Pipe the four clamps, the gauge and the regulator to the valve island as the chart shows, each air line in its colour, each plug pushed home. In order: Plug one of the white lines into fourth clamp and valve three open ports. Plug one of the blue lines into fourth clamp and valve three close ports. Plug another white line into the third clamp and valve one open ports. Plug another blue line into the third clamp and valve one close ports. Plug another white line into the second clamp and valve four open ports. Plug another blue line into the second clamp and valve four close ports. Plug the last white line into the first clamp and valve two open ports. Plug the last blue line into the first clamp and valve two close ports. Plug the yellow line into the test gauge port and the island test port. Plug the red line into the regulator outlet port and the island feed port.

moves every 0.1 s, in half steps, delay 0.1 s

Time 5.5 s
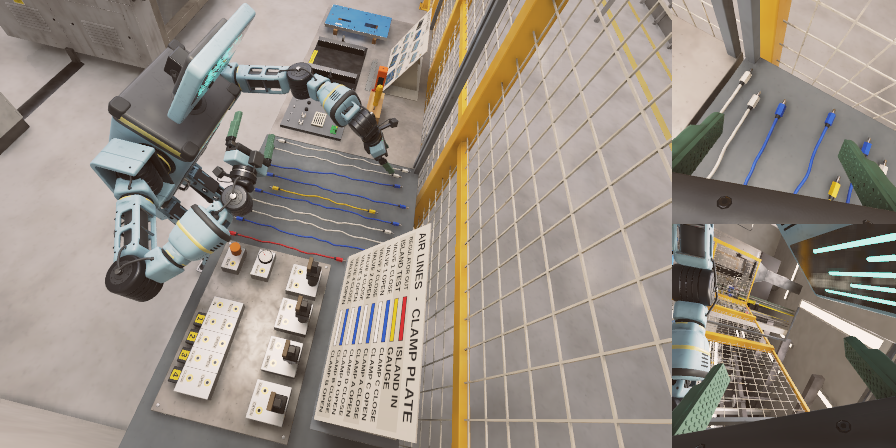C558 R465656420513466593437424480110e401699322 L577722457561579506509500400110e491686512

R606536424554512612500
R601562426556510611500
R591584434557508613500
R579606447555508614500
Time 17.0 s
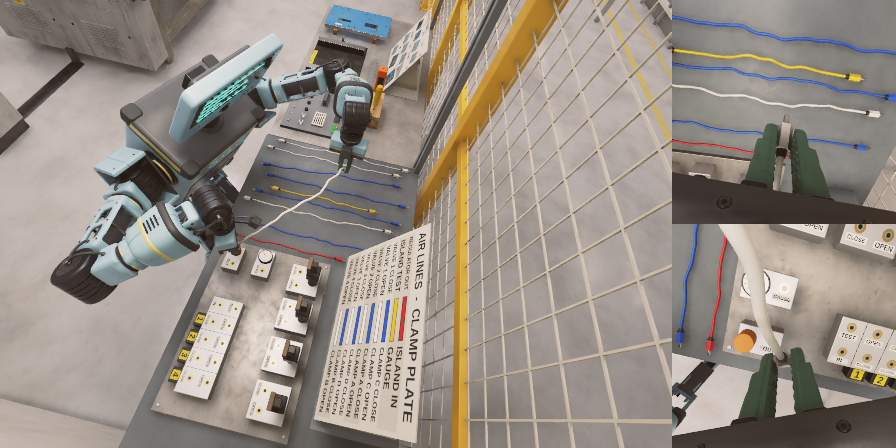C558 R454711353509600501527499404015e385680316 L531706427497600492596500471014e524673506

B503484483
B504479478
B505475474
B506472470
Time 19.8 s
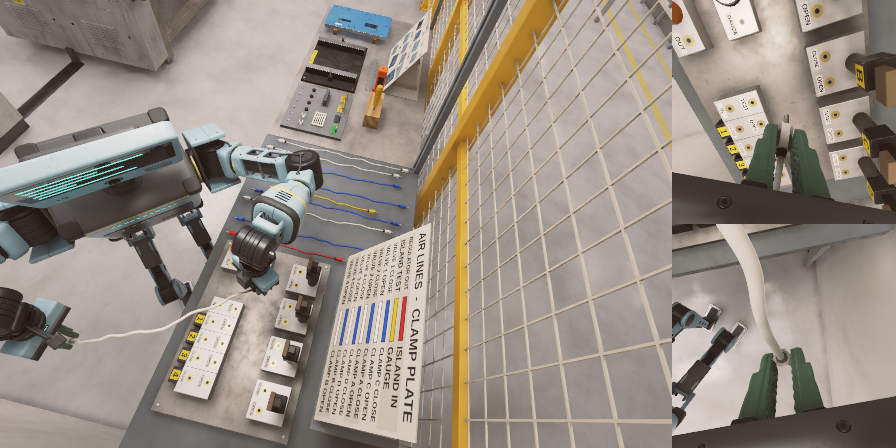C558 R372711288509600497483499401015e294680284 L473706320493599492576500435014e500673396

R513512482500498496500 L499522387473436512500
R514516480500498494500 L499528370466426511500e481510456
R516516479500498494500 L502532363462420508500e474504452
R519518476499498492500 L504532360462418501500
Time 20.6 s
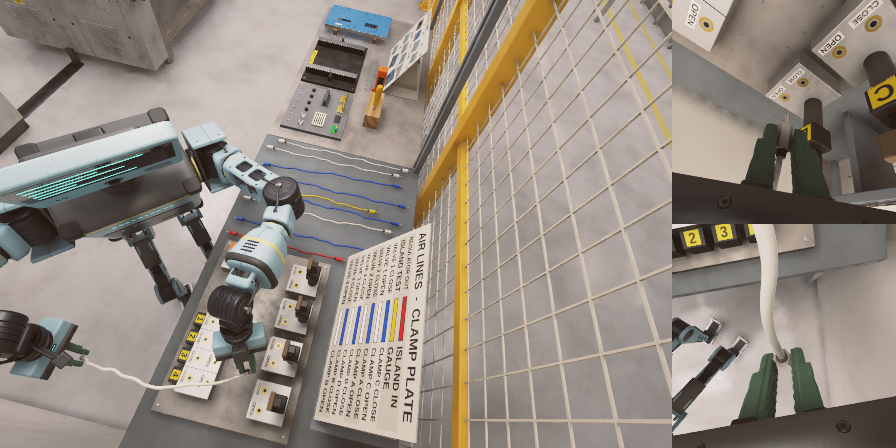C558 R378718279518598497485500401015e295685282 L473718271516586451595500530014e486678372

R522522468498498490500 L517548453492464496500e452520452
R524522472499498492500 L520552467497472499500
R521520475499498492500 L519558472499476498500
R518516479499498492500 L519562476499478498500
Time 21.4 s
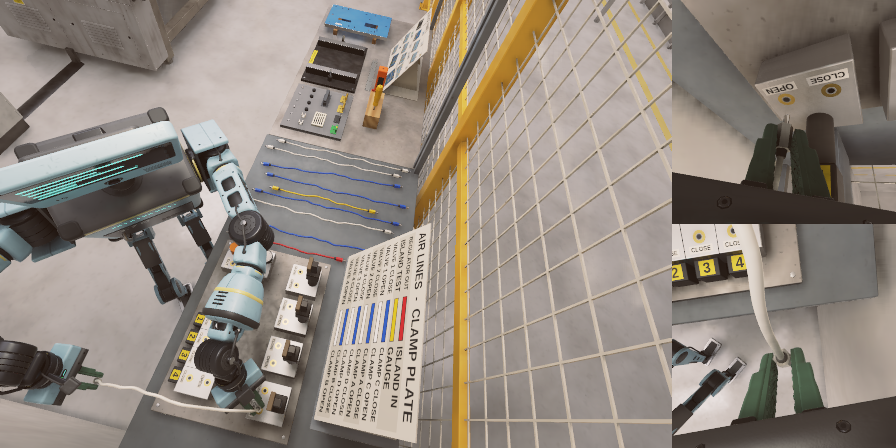C558 R386725268528596496487500401015e296690280 L478740254538582458574500567014e468691354

L502504499
hold
hold
hold
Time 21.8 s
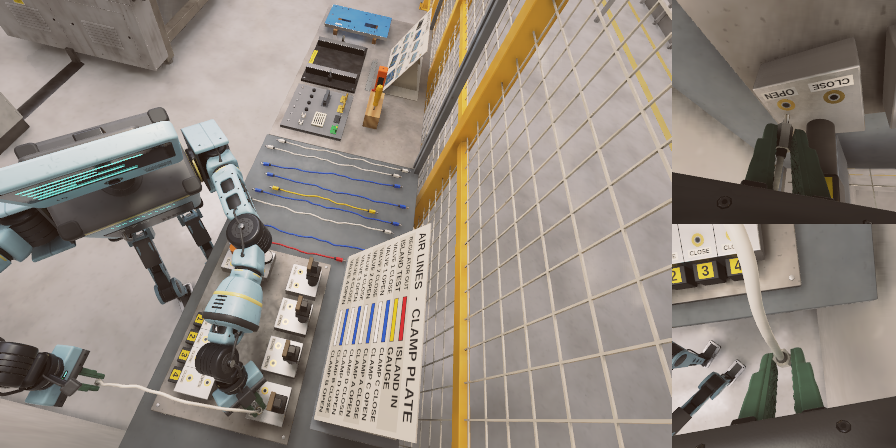C558 R386726268529596496487500401015e296691280 L479742254539582458573500568014e467693354

hold
L497502499
L496506500499500498500
L495510498
L497510499
L497512499
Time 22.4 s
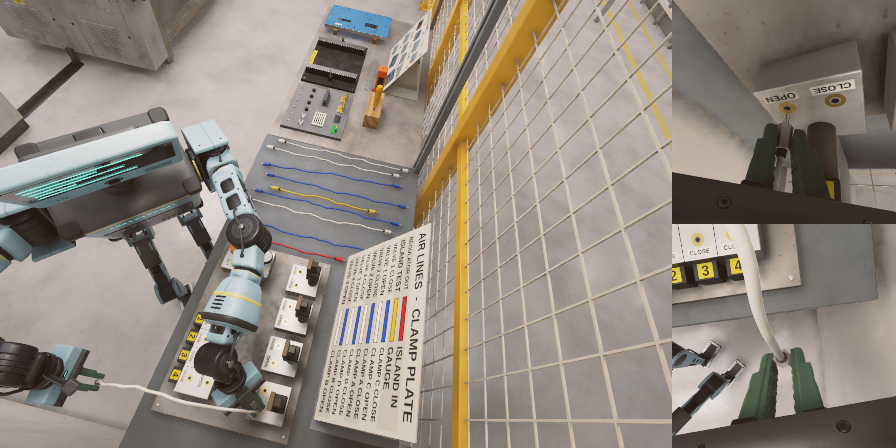C558 R386726268529596496487500401015e296691280 L478743253539582458573500568014e466693354

L500512500
L500512500
L500512500
L500518500
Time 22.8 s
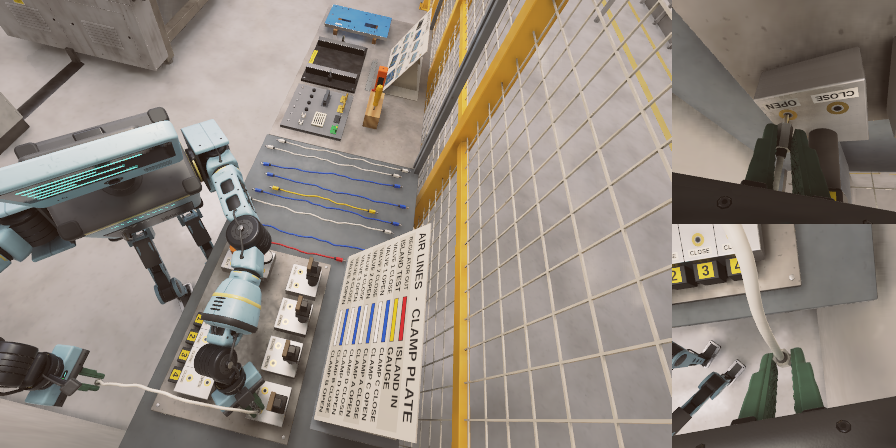C558 R386726268529596496487500401015e296691280 L478745253540581458573500568014e466694353

L502522499
L502526499
R501500497 L501522497
L502522499
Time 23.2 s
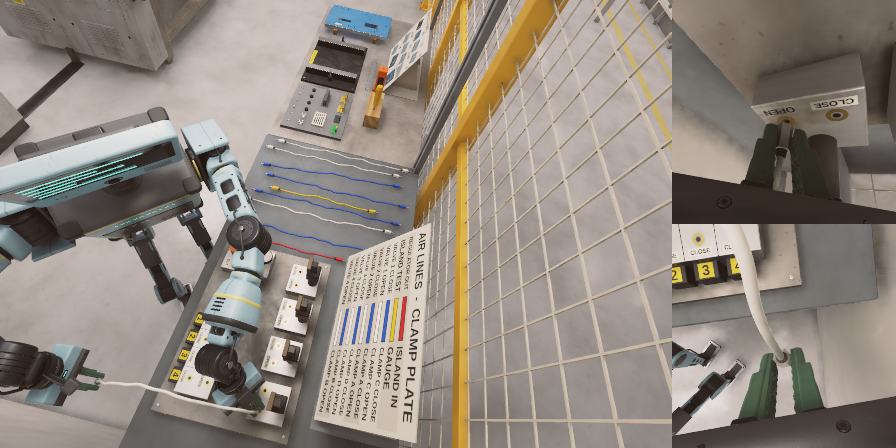C558 R386726268529596496487500401015e296691280 L478747253540581458573500568015e466695353

L502526499
L501530497
L501530497
L501502497501500502500
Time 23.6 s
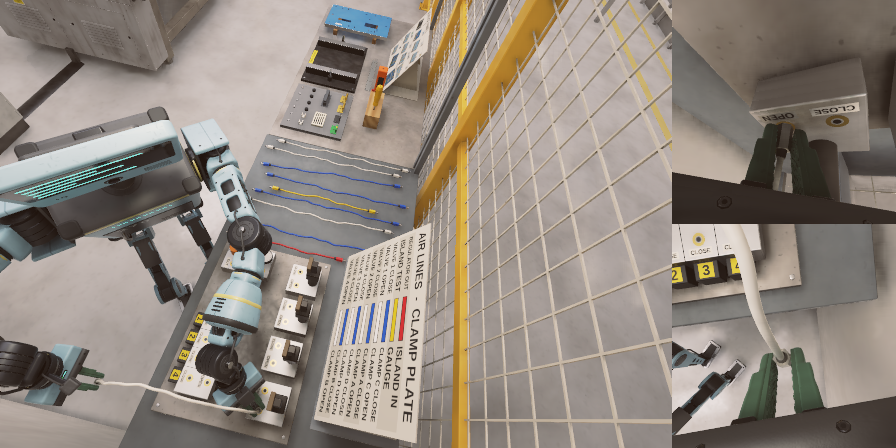C558 R386726268529596496487500401015e296691280 L478748254540581457573500568015e467696353

hold
L502502499503500501500
hold
hold
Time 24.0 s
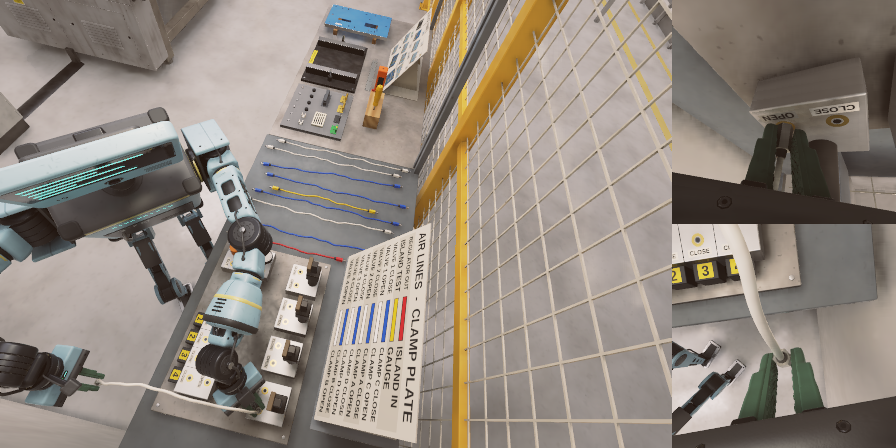C558 R386726268529596496487500401015e296691280 L478748253540581458573500568014e467696353

hold
R508502504499500498500 L502502499501500502510
R514502508500500496500 L500502500501500502509
R525504514500502494500 L496500501
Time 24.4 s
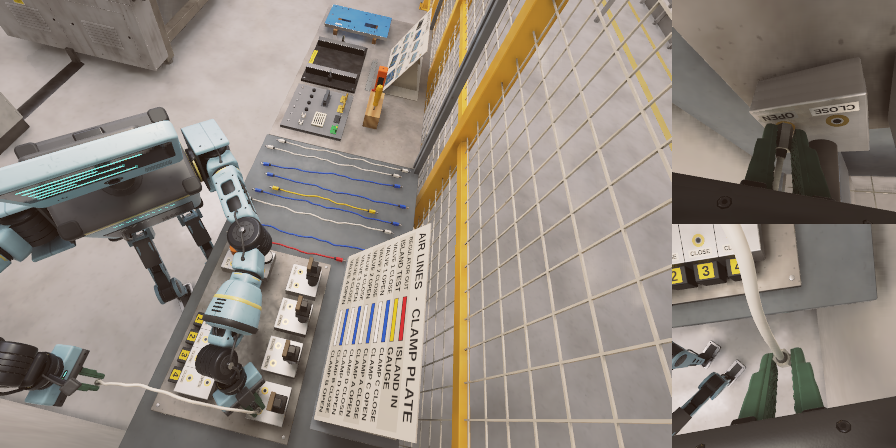C558 R386726268529596496487500401015e297691280 L478748253540581458573500568015e467696353

R536504521498504490500 L489496506
R546504528498504488500 L473484521
R554506531499504485500 L455472534500500500504
R560508535498502484500 L454462543
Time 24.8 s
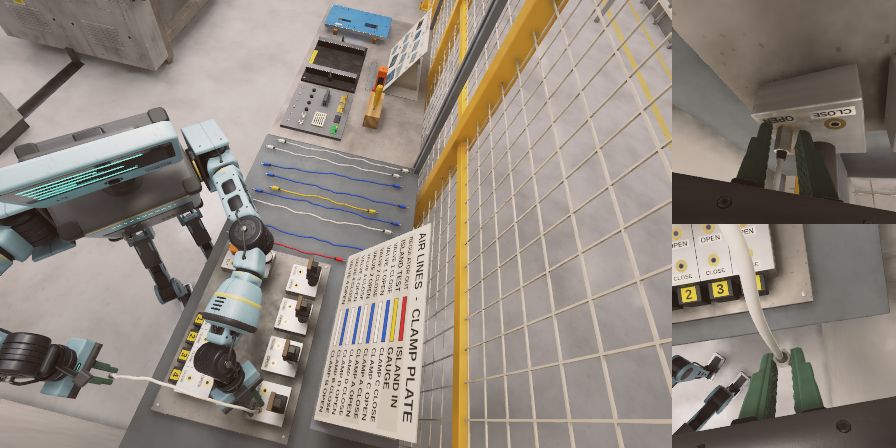C558 R393726271534594494485499401015e300691279 L477748255539582458573500568023e469694355

R564508534498504484500e533500492 L466458551503502501505e533454532
R568508533498504484500e540498492 L491450567507512506500e555452550
R568508534496504484500e544502492 L514440589512526510505e577452576
R567508531497504486500e545506494 L531430612523546515500e591458603
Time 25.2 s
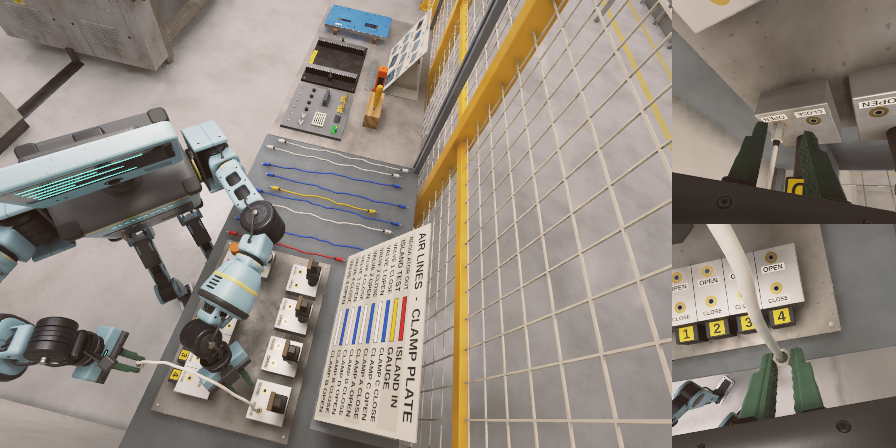C558 R408728279545589492482500402015e307692277 L469738267537583458576500566032e477685362

R561510526498504488500e545506494 L535428630533562520505
R556510520498502488500e541508495 L537430634539572520500
R552510515498502490500e542508497 L534436626542578514504
R546512509500502494500e538504499 L530450608543582507500
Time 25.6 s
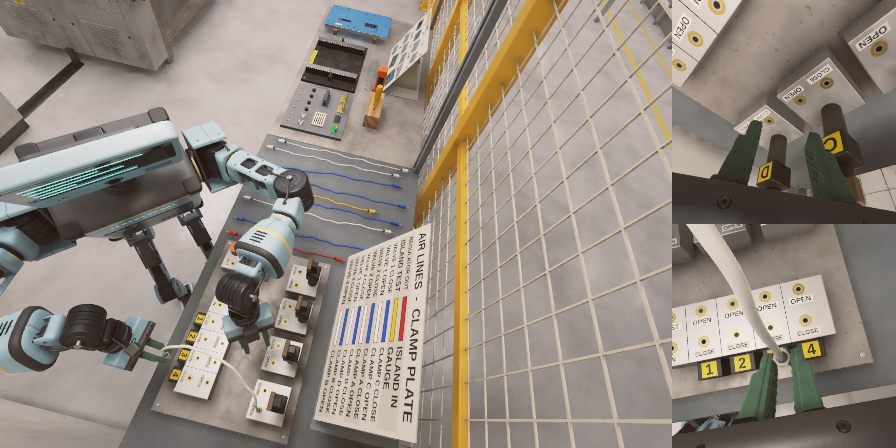C558 R420730284552585489480500402015e317693276 L476725289515592464593499536042e495678384

R542510504e536504499 L525462591544584503503
R537514497499500498500e534508500 L522474575543586495500
R535514496499500498500 L517478564539588490503
R532512494 L515480556536590482500e486478492
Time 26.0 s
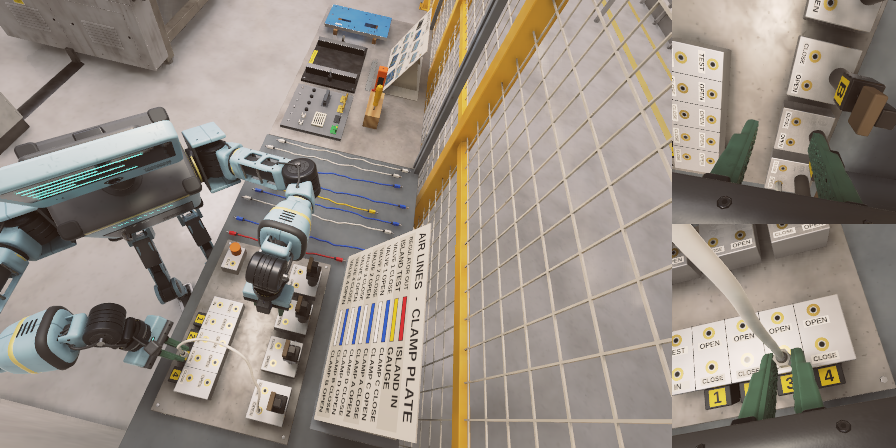C558 R431733285555583488479500402015e325695276 L483714312499600495595499469049e498676390

R530520495 L516486554532592477500e487466505
R530522493 L514484550528590472500e493468515
R530520493 L516484548523588470504e504480528
R530522495 L514490544516586468500e513488540
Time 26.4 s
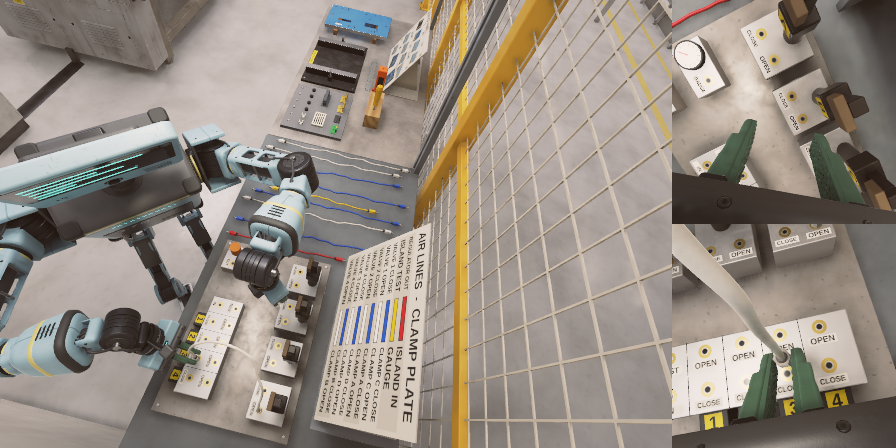C558 R437737284556582488479500402015e331697276 L486711324519597512555500417052e496670391

R528524496 L513490540509584467500e518490553
R522520496 L507490531505568473500e517494551
R516514496 L504494522501548480500e513496542
R509506497 L502498512500526489500
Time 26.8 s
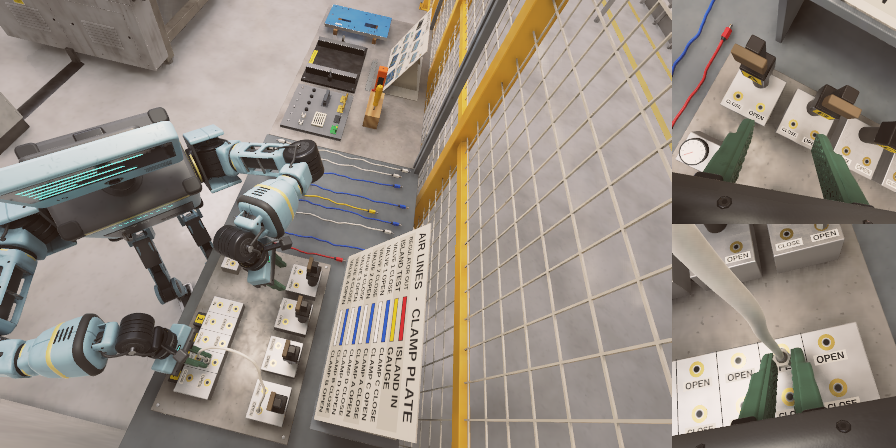C558 R443741282556582488479500402015e337699277 L489708332546589500499500400056e500668401

L501500504
hold
hold
hold
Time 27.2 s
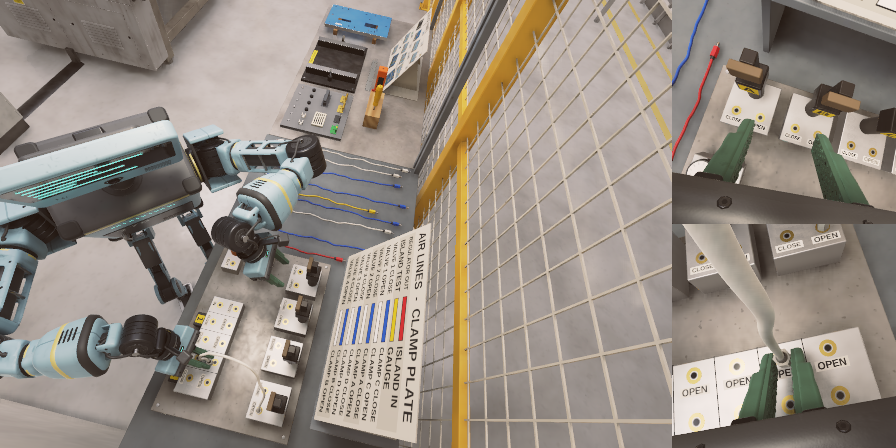C558 R444742282556582488479500402015e338699277 L489708334550587494488500401056e501667404

R501500504
R506500504
R509500507
R508500505
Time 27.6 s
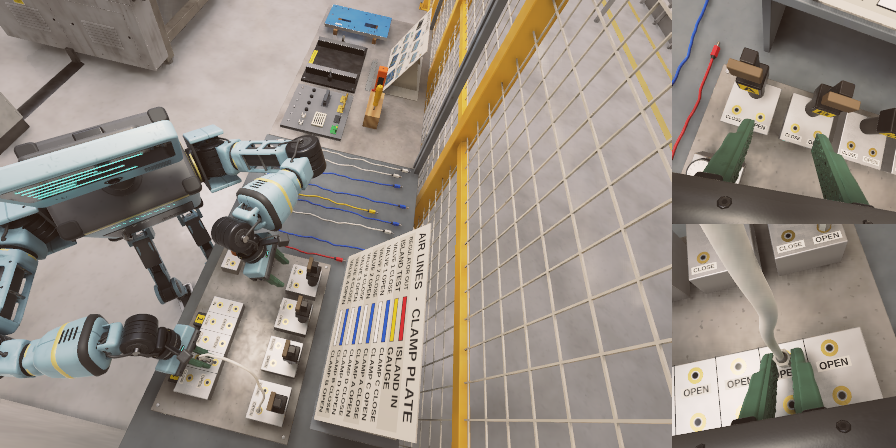C558 R445742282556582488479500402015e338699277 L489708334549587494488501401056e501667404

hold
R501502502
R500506500
R500510500
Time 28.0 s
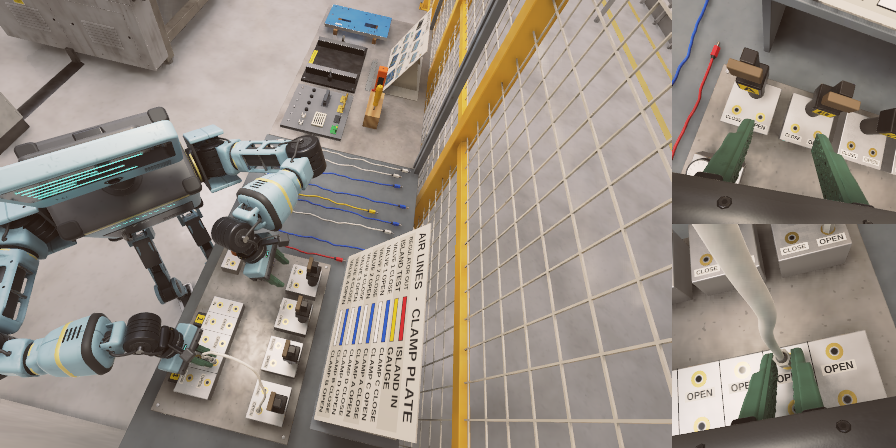C558 R446742283556582488479500402015e339700277 L489708334549587494488500401056e501667404

R500512500
R498512501
R498512501
R498516501
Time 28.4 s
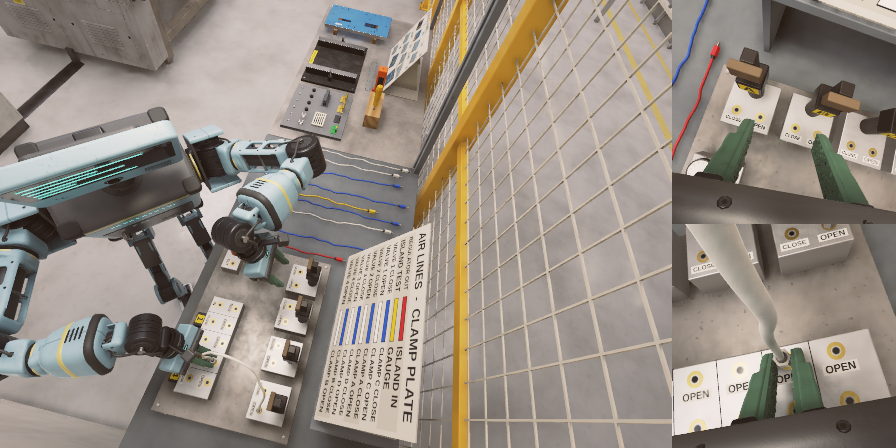C558 R446744283556582488479500402015e339701277 L489708334549587494488500401056e501667404

R499518503
R499518503
R499520503
R499522503
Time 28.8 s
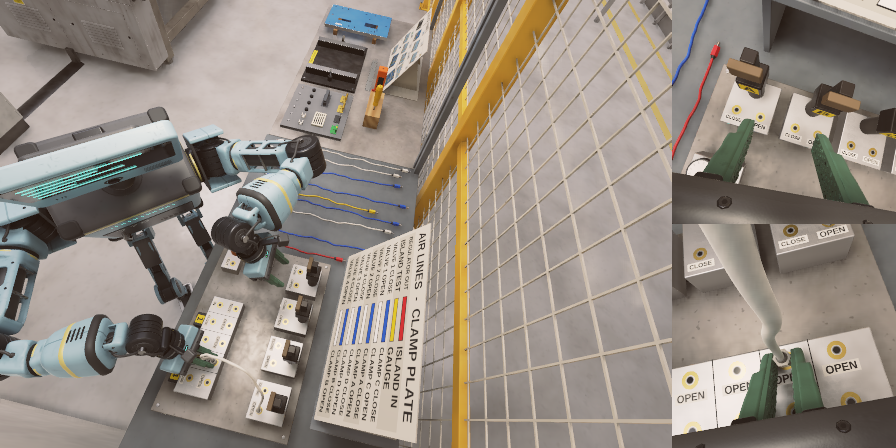C558 R446746283557581487478500402015e339702277 L489708334549587494488500401056e501667404

R499526503
R499530503
R499530503
R499532503
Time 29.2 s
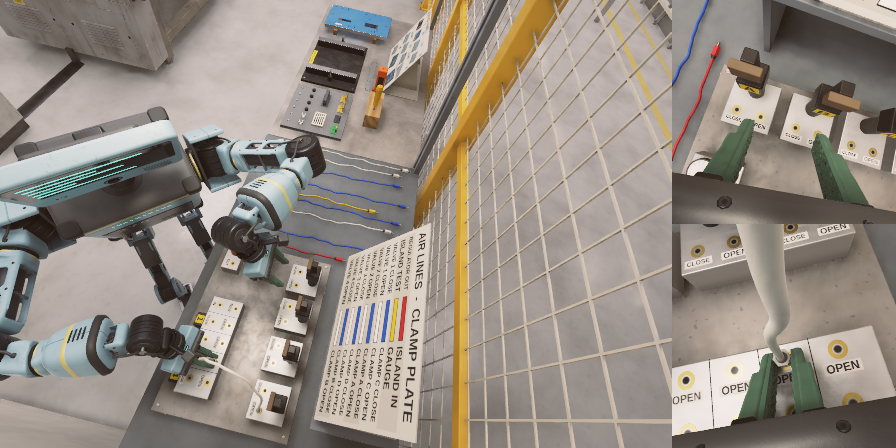C558 R446747283557581487478500402015e339703277 L489708334549587494488500401056e501668404

R499534503
R500502500501500504500
hold
hold
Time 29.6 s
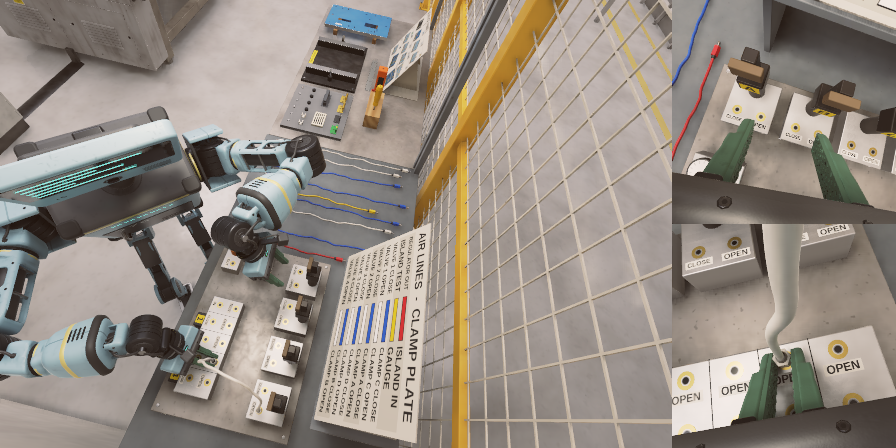C558 R446747283558580487478500402015e338703277 L489708334549587494488500401056e501668404

hold
hold
hold
R499502503501498502510
hold
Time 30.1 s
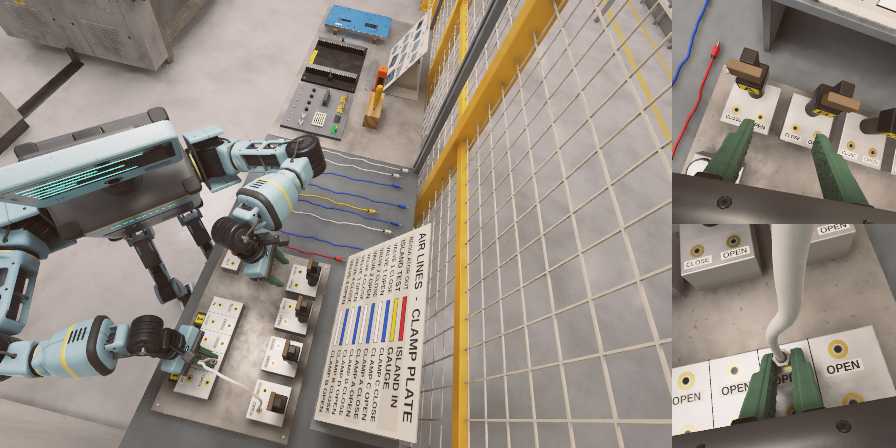C558 R446747283557581487478500402015e339703277 L489708334549587494488500401056e501667404

R497500503501500502509
R493498505
R483492506501500502511
R464476507
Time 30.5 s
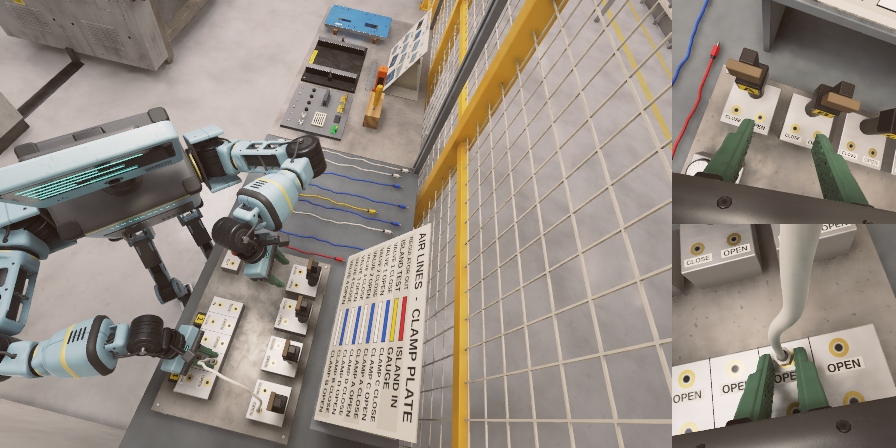C558 R445747284556582488479500402024e339703277 L490708333549587494488500401056e501667404

R450464508
R436460511
R425460515502502506508
R410458523504506518500e449454500
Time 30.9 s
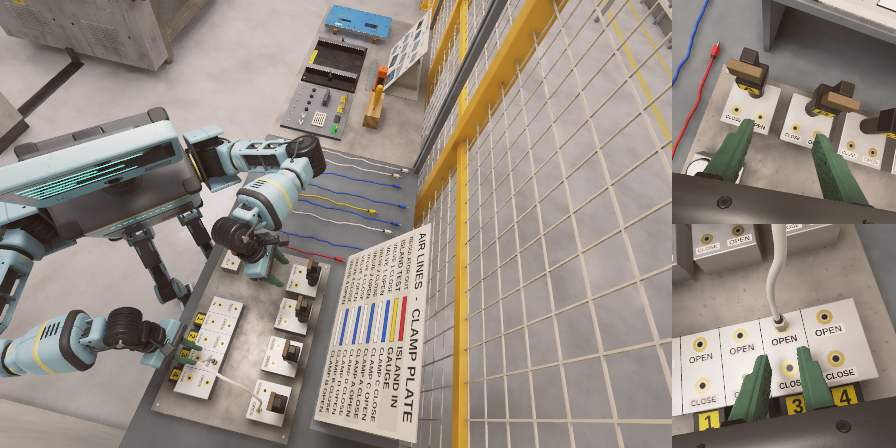C558 R433740286556582488478500402032e330700276 L489708334549587494488500401056e501667404

R395454533509510535510
R377452541514516555500
R368452547519522568509
R369454549523524573500
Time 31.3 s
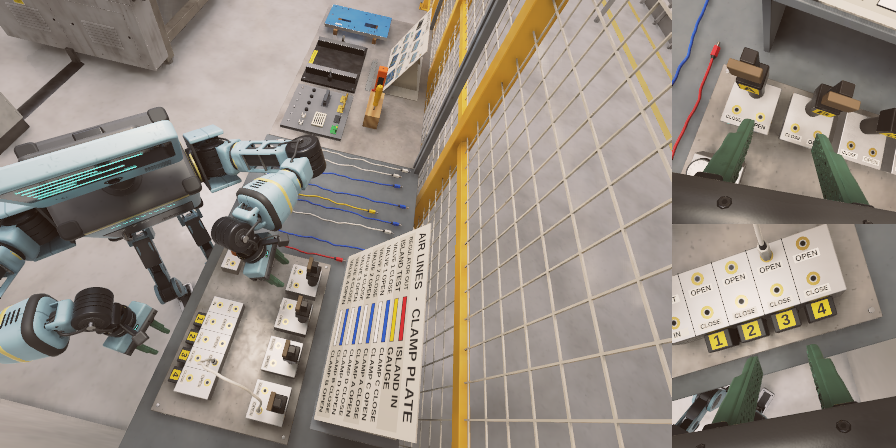C558 R410730294529595491469500405050e321689276 L489708334549587494488500401056e501668404

R386458542525522568505e512456510
R414468532521518552500e507470508
R446480522515512535500e506484504
R476492509
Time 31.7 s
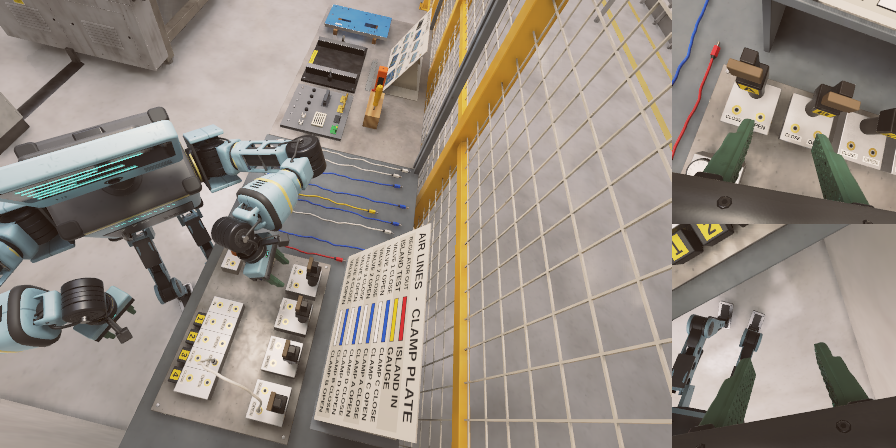C558 R388723302488599506456500410058e322680278 L489708334549587494488501401056e501667404

R494498502
R500500500501500502500
hold
R500500500 B500500502
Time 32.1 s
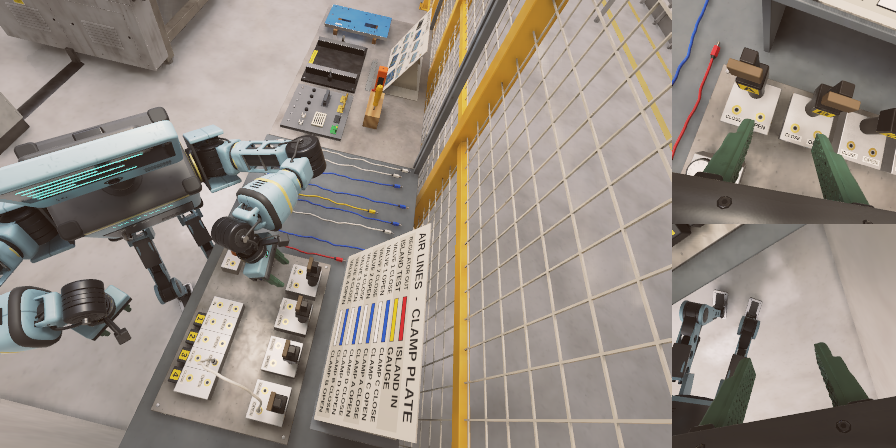C558 R387722303483598508455500411058e322679279 L489708334549587494488500401056e501668404

B499503510
B497506523
B495510538
B494513550
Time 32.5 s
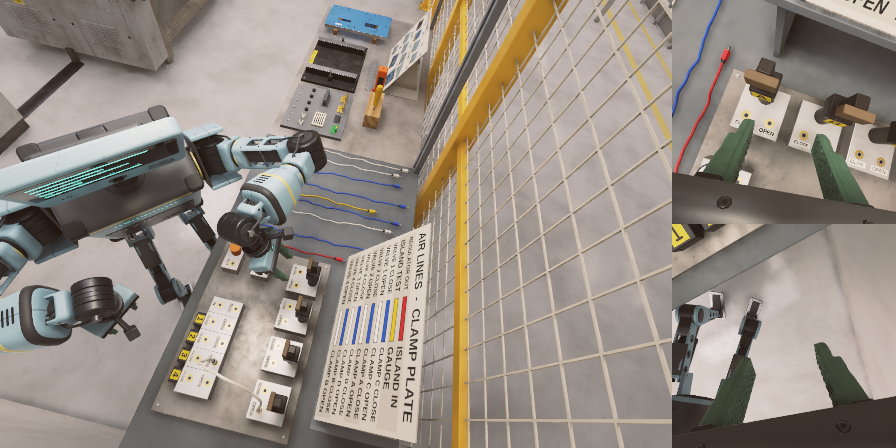C558 R392722305483598508459500409058e327679278 L493708340550587497493501400056e501667409

B492515560
B491517567
B490518573
B490519576
